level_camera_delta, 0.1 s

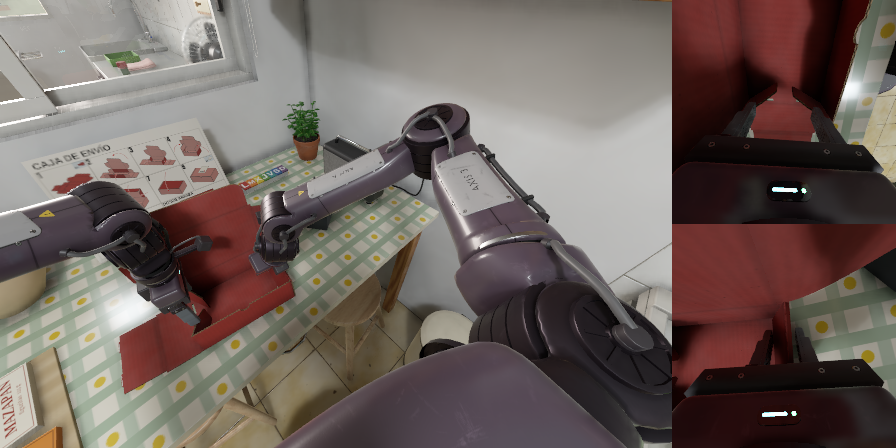R -177 561 401, -30 86 41, 82 1 57, 32. L -324 512 255, 0 100 1, 54 1 -84, 80. Base. Camera 593, 0 72 70, 100 0 0

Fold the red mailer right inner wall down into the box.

R502501505501500499496 L500513498499500500499 B500500500
